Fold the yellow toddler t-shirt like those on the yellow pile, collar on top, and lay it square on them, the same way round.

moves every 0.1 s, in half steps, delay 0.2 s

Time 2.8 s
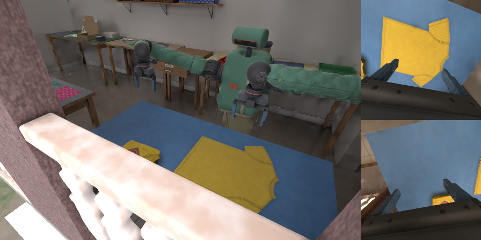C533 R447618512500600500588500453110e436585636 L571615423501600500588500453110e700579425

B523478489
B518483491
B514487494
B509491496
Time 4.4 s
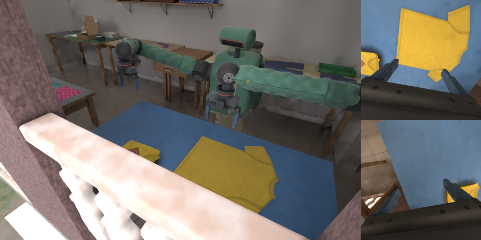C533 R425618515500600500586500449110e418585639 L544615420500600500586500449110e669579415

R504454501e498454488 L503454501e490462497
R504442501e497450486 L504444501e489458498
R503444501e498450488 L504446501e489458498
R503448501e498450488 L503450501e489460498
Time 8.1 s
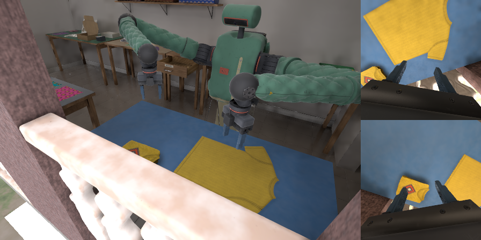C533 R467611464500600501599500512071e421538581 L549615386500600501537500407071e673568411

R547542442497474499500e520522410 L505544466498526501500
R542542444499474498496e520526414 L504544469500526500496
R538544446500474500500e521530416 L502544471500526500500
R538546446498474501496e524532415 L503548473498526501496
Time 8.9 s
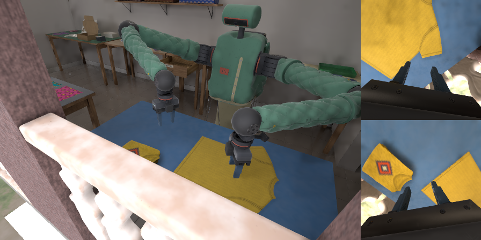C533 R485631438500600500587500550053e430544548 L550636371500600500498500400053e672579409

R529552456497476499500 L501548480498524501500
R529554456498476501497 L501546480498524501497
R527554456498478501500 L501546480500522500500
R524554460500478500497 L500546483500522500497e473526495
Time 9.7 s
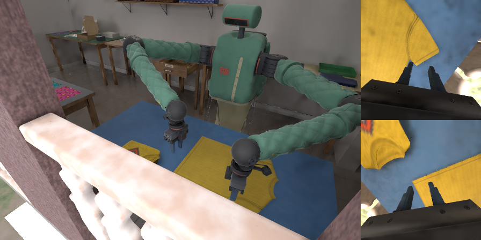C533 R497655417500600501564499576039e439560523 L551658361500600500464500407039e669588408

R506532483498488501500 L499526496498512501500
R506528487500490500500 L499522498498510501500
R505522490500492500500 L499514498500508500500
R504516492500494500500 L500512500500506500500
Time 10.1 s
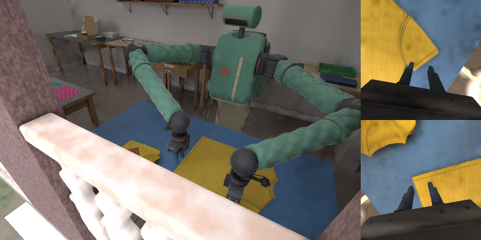C533 R500664412500600500556500583036e443565517 L551666359500600500454500411036e667592408

R502508495498496501500 L499508503500504500500
R501506497 L501502502
R499500503500498500500 L499498503497502499500
R499498503
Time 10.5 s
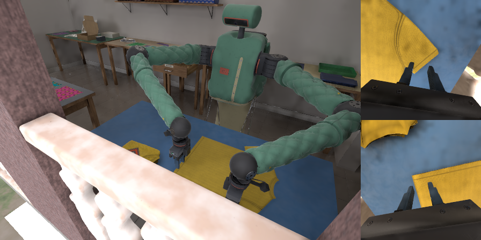C533 R501669409500600500552500586036e444569515 L551669358500600501450500414036e667594408

L499496503500500500500
hold
hold
hold
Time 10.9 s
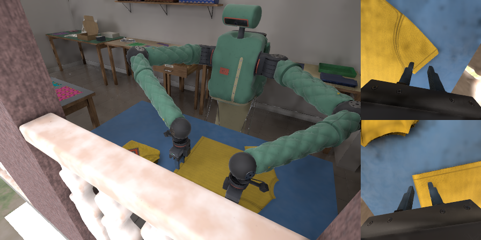C533 R501669409500600500551500586036e445569514 L551669358500600500449500414036e667594408

hold
R499496504 L499494504
R498494507 L498492505
hold
L499496504
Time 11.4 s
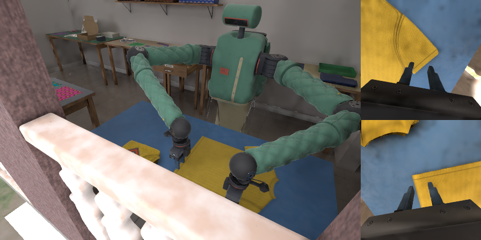C533 R501669409500600500551500586036e444569515 L551669358500600500449500414036e667594408

hold
hold
R499500503 L499498503
R499502503 L499502503
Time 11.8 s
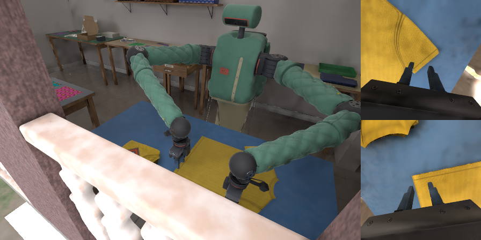C533 R501669410500600500551500586036e444569515 L551669358500600500449500414036e667594408

R499508503 L499508503
R499512503 L501512502
R497520503e508522487 L501518502e477512496
R497524503e510522486 L501522502
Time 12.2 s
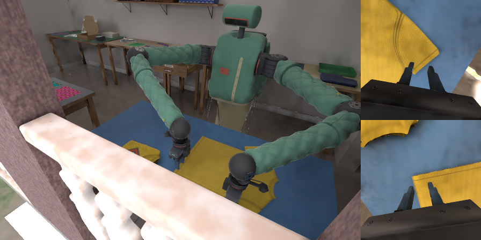C533 R501671410500600500551500586036e444570515 L551671358500600500449500414036e667594408

R497526503 L501524502
R497524503 L501524502
R497520503 L499518503
R498518505 L499516503
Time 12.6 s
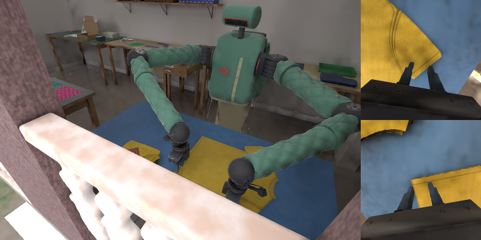C533 R500676410500600500551500586036e445572514 L551676358500600500449500414036e666596408

R499510503 L499510503
R501504502 L501506502
R501500502497500499497 L501500502500500500497
R499500503497500499496 L501498504499500498496
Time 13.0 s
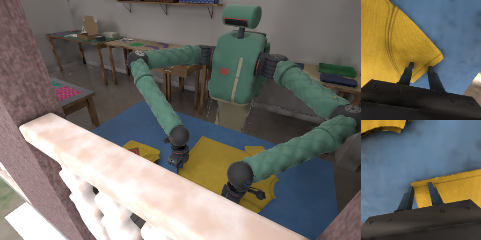C533 R500680410500600500551500586036e444575514 L551680358500600500449500414036e665598408

R499500503 L499498503499500498509
R499500503500500500503 L499498503
hold
hold
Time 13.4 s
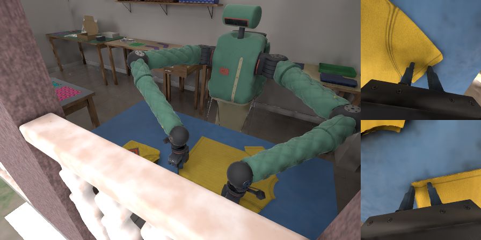C533 R500680410500600500551500586032e444575514 L551680358500600500449500414035e665598408

hold
hold
L501500502
R499502503 L501502502
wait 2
R502502506500500500493 L501502504500500500493
R503500508500500500490 L503500508500500500490
R503500508 L503500509
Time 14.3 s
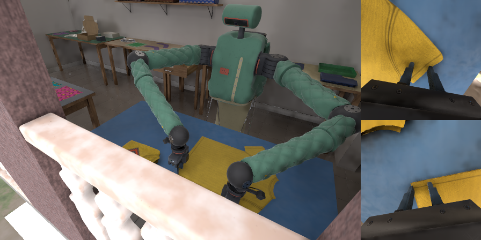C533 R500680410500600500551500586035e444576514 L551680358500600500449500414035e665598408

R503500509 L503500509500500500492
R503500509 L503500509
R502500510 L503500509500500500496
R501500508 L505500509
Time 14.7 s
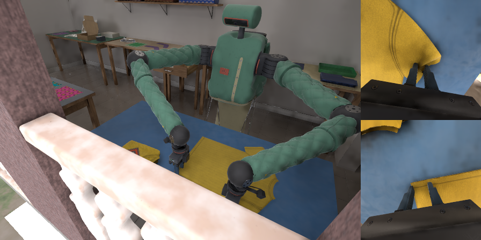C533 R500680411500600500551500586035e444575514 L552680359500600500449500414018e666598408

R501500508498500501490 L505500507500500500495
R503502508498500501490e507506491 L503500508
R501502508500500500492 L503500508502500499497
R503502509 L503500509
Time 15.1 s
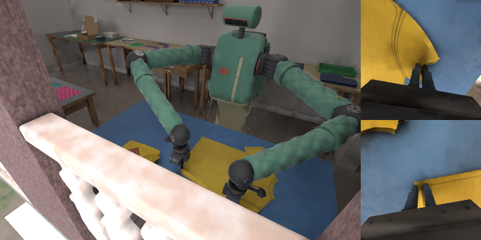C533 R501680412500600499551500586015e443575515 L552680360500600500449499414008e668598408

R502502510500500500497 L503500509499500498503
hold
R499502504500502500503
hold
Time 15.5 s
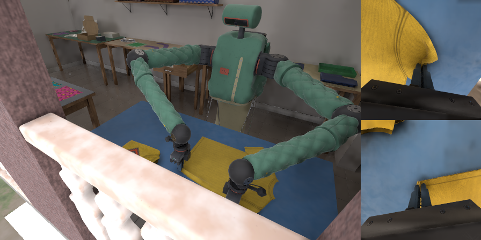C533 R502680413500600499551500586004e443574515 L553680361500600500449500414004e668598408

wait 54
R499500504 L499498504
R499498504498500501500 L499494504498502501500
R499496503497500503500 L499486504
R497494503497500503500 L501478504497500503500e496494499
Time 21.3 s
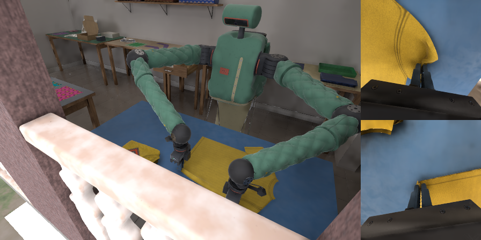C533 R502680413500600499551500586005e444574515 L553680361500600500449500414004e668598408

R499490504494500502500 L502470506493498505500
R500486506492500503500 L503464509491500505500
R503484508491500505500 L506458517491500505500
R503482508489500506500 L509454520491500505500
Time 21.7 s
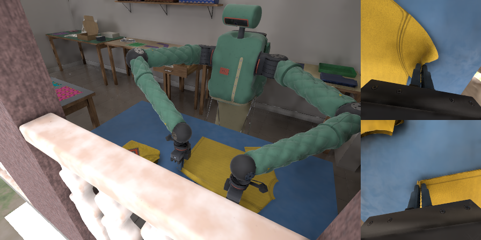C533 R502679413498600496551504586005e443572515 L553676362498600496449495414004e671596409

R505482509488498507500 L514452527489500506500
R504484511488500507500 L519456534489500506500
R507484514490500508500 L523458539489500506500e532486507
R505484515489500506500e504488499 L525462544488500507500
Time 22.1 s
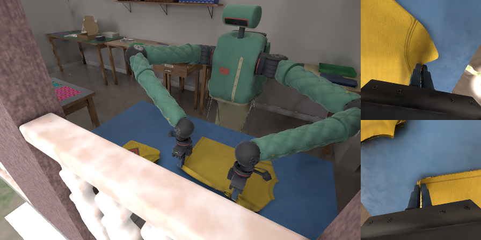C533 R503676415494599488550513585005e442569517 L556667366493599489449487415004e678592410

R508486516488500507500 L526468548488500507500
R509488518488500507500 L527472552489500506500
R509490518488500507500 L531480555489500506500
R506492517488500507500 L531486555488500507500
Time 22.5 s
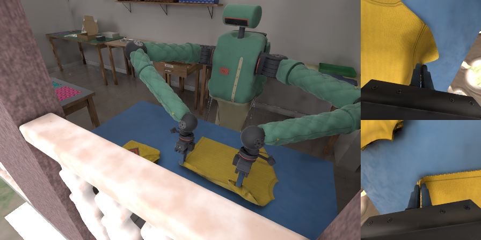C533 R504673417489597480550523584005e442564519 L561660376488597480450477416004e689588413

R509496518488500509500 L531492557488500509500
R509498518490500508500 L531498557490500508500
R509498518490500508500 L531506555489500506500
R506498517488500507500 L529512551489500506500e533510516
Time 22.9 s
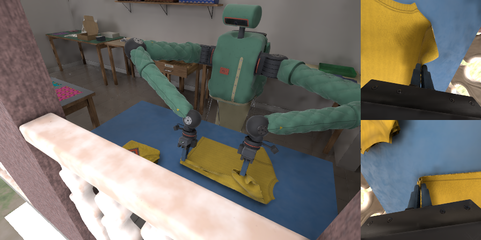C533 R506672421483594471548533581005e441561521 L568658387483594471452467419004e701589417

R508502516488500507500e504502494 L527518550489500506500e529510515
R505504515488500507500e505504492 L525522546488500507500
R507504514488500507500 L521526541488502507500
R505506513488500507500 L520532537489502506500
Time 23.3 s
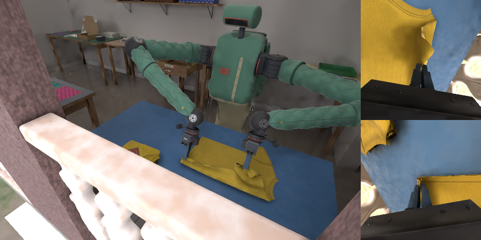C533 R508673424478591463546542578005e441560521 L574661398479591464454458422004e710591422

R503506509489500506500 L515532529489500506500
R503506508489502506500 L513534523489500506495
R503506508491500505500 L508532516491500505500
R502504506493500505500 L505528513493500505500
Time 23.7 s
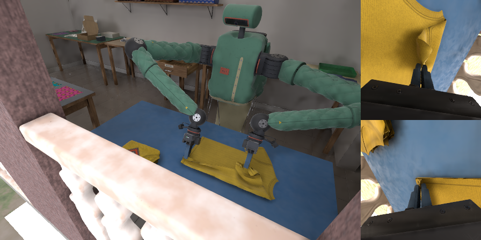C533 R509675426474586456544551574005e441561521 L578668404474586456456449426004e716595425

R499504504493500505495 L503520508493500505500
R499502504495500504500 L501514504494500502500
R499502503496500501500 L501508502496500501500
L499504503496500501500
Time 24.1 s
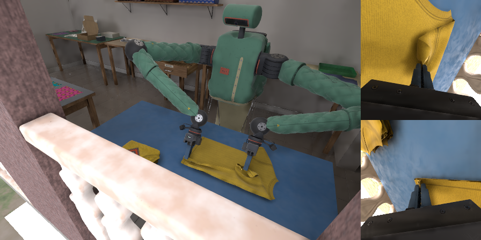C533 R509676426471583451542556571004e441563520 L580674406471583452458444429003e718599426

R499498503498500501500
hold
L501498502
hold
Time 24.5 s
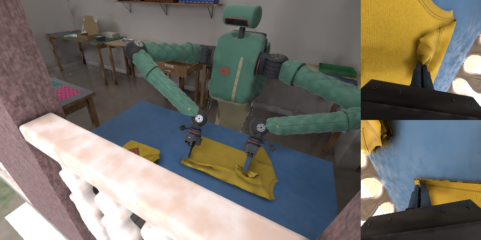C533 R509676426471582450542558570004e441564520 L579676406471582451458443430003e718600426

hold
hold
R502498506 L497496499
R503498508 L496494495
R503498508e507500491 L495494493
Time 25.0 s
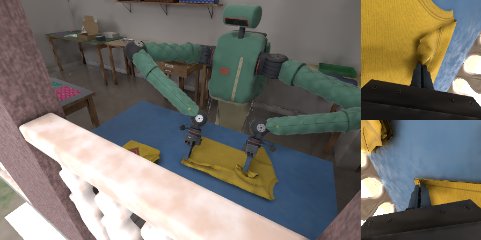C533 R509676426471582450542558570004e441564520 L580676406471582451458443430003e718600426

R503496508e509500490 L495494491
R503496509 L495494491
R503498509502500499510 L495496493502500499510
R503496508507500495506 L498496501507500495506
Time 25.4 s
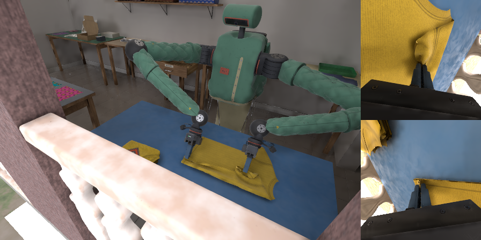C533 R510676428471582450542558570004e442563519 L579675404471582451458443430003e717600426

R503494508512500491514 L502496506512500491514
R503494508516500490500 L503494508516500490500e479488489
R503494508517500489517 L503494508517500489518e481486488
R503496508517500489500 L503494509517500489500e481486488
